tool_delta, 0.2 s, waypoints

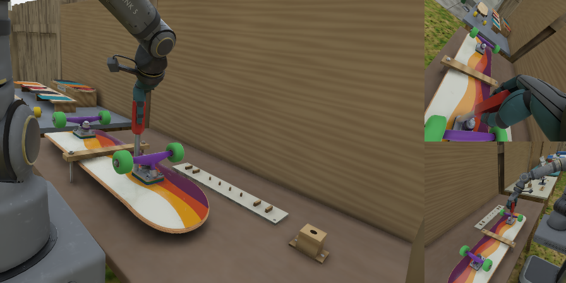R -167 143 622, 0 100 0, -34 0 94, 24, tips 13 20 105, 18 57 106, 3 56 106. Base. Camera 377, 4 28 96, 99 -14 0

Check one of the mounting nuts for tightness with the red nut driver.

R499500498500500525482t503528489i499481494m501491496 B500500500
